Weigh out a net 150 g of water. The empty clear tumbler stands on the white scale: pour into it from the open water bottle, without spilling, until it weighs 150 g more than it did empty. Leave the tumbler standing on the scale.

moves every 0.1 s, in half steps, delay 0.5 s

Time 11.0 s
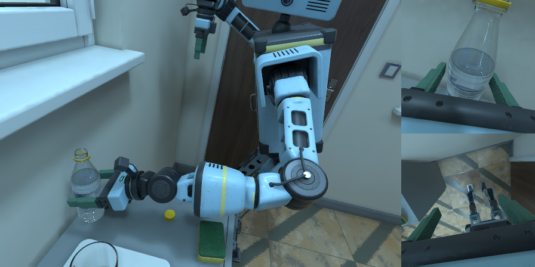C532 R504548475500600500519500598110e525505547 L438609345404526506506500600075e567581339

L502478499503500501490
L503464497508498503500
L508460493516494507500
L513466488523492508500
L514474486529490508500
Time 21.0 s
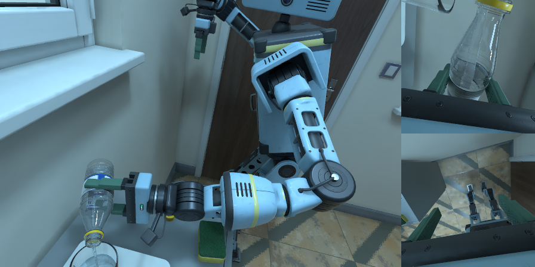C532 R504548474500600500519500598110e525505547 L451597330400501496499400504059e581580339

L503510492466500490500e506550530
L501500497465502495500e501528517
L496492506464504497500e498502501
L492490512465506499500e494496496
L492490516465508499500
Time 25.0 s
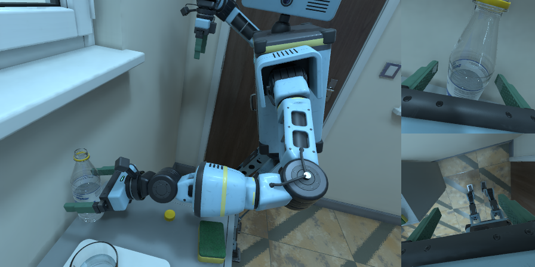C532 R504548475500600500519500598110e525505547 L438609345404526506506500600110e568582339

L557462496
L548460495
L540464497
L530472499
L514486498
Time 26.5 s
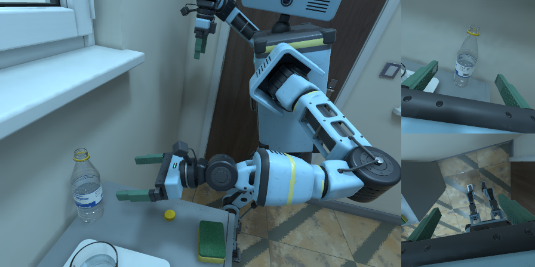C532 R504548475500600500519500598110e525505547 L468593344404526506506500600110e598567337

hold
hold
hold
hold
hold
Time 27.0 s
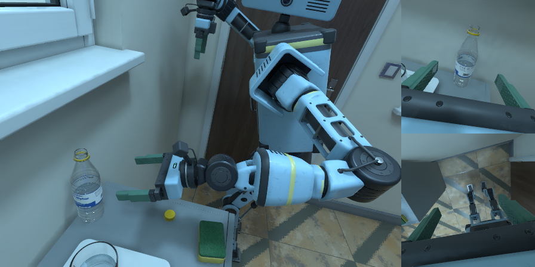C532 R504548475500600500519500598110e525505547 L468593344404526506506500600110e598567337

hold
hold
hold
hold
hold
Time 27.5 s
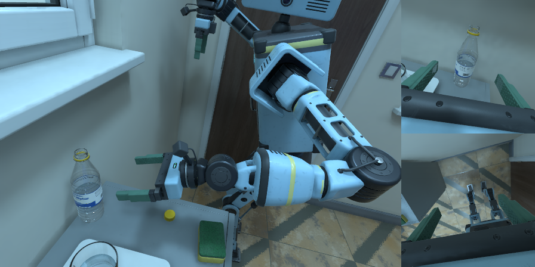C532 R504548474500600500519500598110e525505547 L468593344404526506506500600110e598567337

done
